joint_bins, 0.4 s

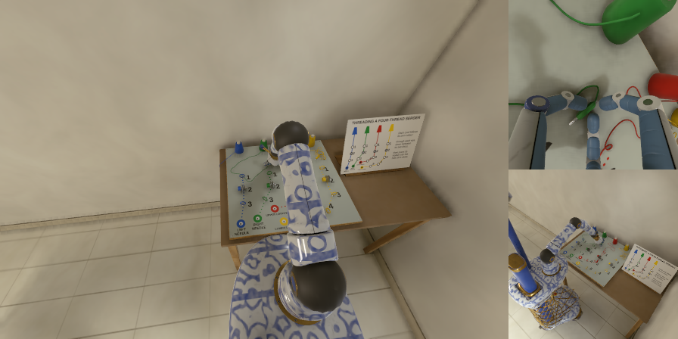R joints -1 63 -6 84 -4 6 77, 700 -56 789, 46 -11 -88, 21 -95 23, 20, tips 0 -18 132, 15 9 132, -15 9 133. Torso joints 577. Base. Head -6 51. Camera 15 142 1596, 62 -7 -78, -11 -99 0

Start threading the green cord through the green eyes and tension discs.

128 130 128 127 128 126 128 36 128 128 128 128 128 128 128 128 128 128 128 128 128 128 128
